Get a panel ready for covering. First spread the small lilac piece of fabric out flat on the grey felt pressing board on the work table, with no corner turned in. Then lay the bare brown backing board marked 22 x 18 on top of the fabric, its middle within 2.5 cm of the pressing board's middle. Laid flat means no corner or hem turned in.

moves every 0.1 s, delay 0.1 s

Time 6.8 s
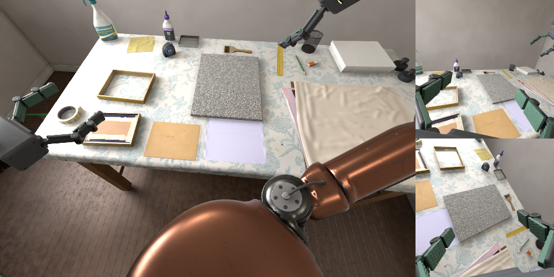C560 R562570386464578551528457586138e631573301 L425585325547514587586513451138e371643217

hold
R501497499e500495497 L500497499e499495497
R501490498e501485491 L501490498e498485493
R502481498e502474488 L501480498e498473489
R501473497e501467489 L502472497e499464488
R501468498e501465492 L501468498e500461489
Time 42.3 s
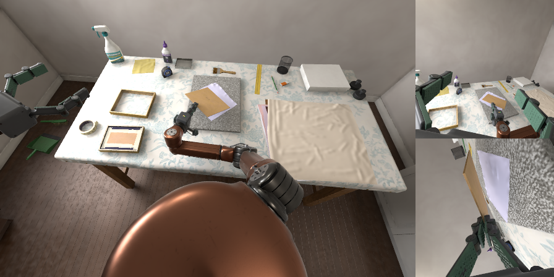C560 R488702423539522589480597485002e545689336 L410586344547514587586513451138e359631221

R515516535500504500500
R512516528
R508513520
R505509513
R502505506
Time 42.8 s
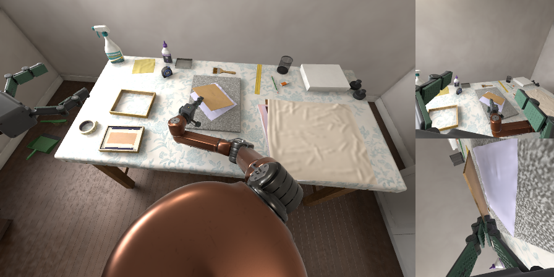C560 R494708437544522587478597486002e542687339 L410586344547514587586513451138e359631221

R501502502
hold
hold
R500501500
R500503500
R500506499
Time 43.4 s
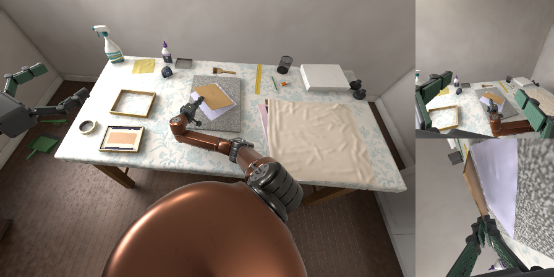C560 R495709438543522587478597486002e542687339 L410586344547514587586513451138e359631221

R500508499
R500508499
R500506500500500500516
R500504500
hold
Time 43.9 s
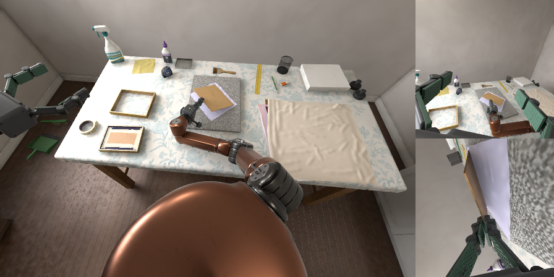C560 R495712438544522587478597486008e542688338 L410586344547514587586513451138e359631221

hold
hold
hold
hold
R500500500499500502500
R500501500497500504500
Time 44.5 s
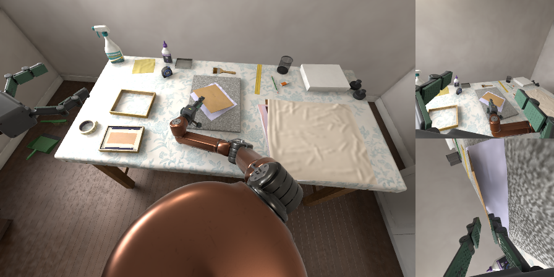C560 R495713438543523587478596486022e542688338 L410586344547514587586513451138e359631221

R501503500495500507500
R501504500494500510500
R501505500493500512500
R501505500492500513500e508500500
R500505500491500513500e508500500
